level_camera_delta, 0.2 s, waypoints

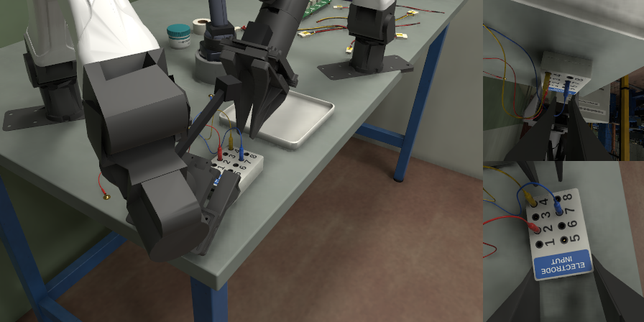R -31 375 452, 28 83 48, 87 -1 -49, 60. L 12 332 522, -37 69 -63, 87 1 -50, 17. Camera 1245, 1 60 80, 100 -1 0

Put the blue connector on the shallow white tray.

R500500500500500500490 L495510490495500503500
